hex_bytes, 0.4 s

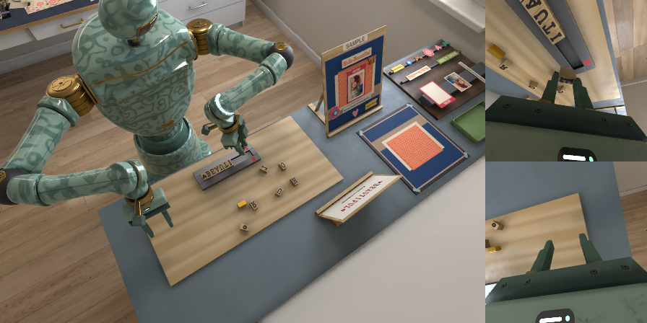R -218 780 188, 23 90 -38, -87 0 -50, 50. L 27 808 484, 36 93 -8, 23 0 97, 29. Base. Camera 913, 3 88 47, 100 -3 0

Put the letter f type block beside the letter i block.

8008008008008008008BF89777380569E7F4498FE1800800800
